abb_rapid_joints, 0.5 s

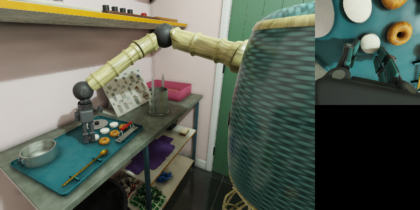R joints 107 16 53 86 -69 -57 6, 822 24 33, 4 5 -100, -80 60 0, 49. Torso joints 609. Base. Camera 192 504 471, 42 -83 -37, -90 -44 -3
MoveAbsJ [107.2,15.8,53.0,85.8,-69.0,-56.9,6.0], vmax, fine, tool0;
g_MoveTo 49.0;
Set_torso [609.3];
Set_base [0.0,0.0,0.0];

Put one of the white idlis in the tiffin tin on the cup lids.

MoveAbsJ [112.3,21.3,53.2,93.1,-68.9,-58.5,7.5], vmax, fine, tool0;
g_MoveTo 47.6;
